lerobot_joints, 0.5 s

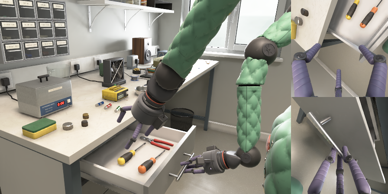R joints -29 47 84 60 38 -70 74, 444 50 23, 87 0 -50, 50 0 87, 19. L joints 13 15 30 104 71 -8 52, 567 260 228, 52 -5 -85, -52 -81 -26, 102. Torso joints 178. Camera 229 801 559, 45 -84 -31, -88 -48 2
{"right_j1.pos": -29.0, "right_j2.pos": 46.8, "right_j3.pos": 83.6, "right_j4.pos": 59.7, "right_j5.pos": 37.6, "right_j6.pos": -70.0, "right_j7.pos": 74.2, "right_grip.pos": 19, "left_j1.pos": 12.5, "left_j2.pos": 14.5, "left_j3.pos": 29.8, "left_j4.pos": 103.9, "left_j5.pos": 71.1, "left_j6.pos": -7.7, "left_j7.pos": 52.4, "left_grip.pos": 100, "t1.pos": 178.3}

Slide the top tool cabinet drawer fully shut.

{"right_j1.pos": -19.4, "right_j2.pos": 53.0, "right_j3.pos": 72.3, "right_j4.pos": 50.8, "right_j5.pos": 31.8, "right_j6.pos": -59.0, "right_j7.pos": 65.1, "right_grip.pos": 0, "left_j1.pos": 12.6, "left_j2.pos": 14.6, "left_j3.pos": 29.8, "left_j4.pos": 103.8, "left_j5.pos": 71.0, "left_j6.pos": -7.6, "left_j7.pos": 52.4, "left_grip.pos": 100, "t1.pos": 178.1}
